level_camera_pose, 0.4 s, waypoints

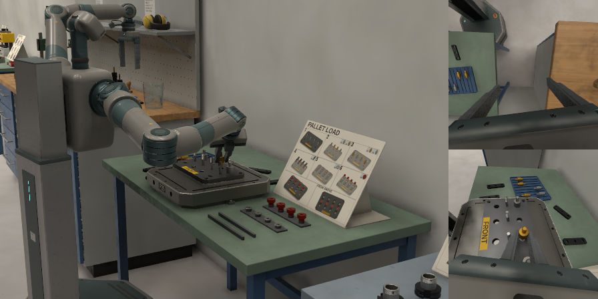R -13 572 2187, -16 71 69, 97 0 23, 25. L -461 309 2979, 0 100 0, -63 0 78, 128. Base. Camera 703, 0 24 97, 100 0 0
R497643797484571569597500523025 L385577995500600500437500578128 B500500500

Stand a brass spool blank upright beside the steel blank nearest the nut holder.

R497647796484571569597500523000
